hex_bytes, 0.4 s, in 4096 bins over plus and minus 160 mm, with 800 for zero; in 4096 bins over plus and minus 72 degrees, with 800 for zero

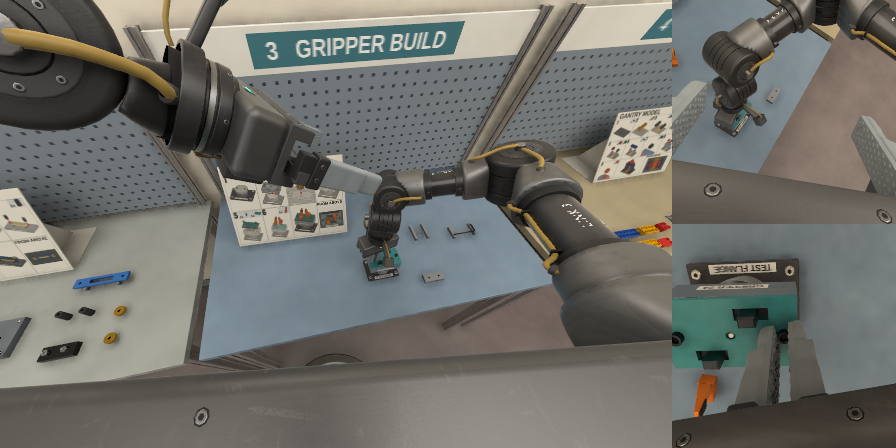R 121 649 342, 1 100 0, -93 1 -38, 9. L 0 159 212, 72 59 36, 52 -12 -85, 110. Base. Camera 1608, 0 80 59, 100 0 0

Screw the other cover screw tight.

7FF7FB800800802947FFF800800800800800800000800800800
